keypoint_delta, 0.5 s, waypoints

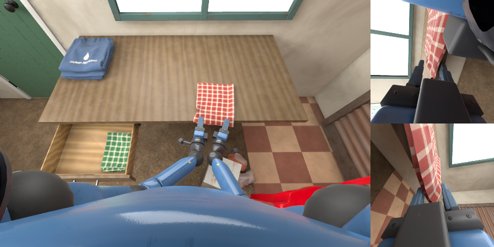R 226 799 422, 38 13 92, 4 -99 12, 45. L 84 786 429, 16 18 97, -3 98 -18, 42. Base. Camera 1595, 0 88 47, 100 0 0

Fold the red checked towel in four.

R500504492497511501499487503 L499499497501499501501499501 B500500500
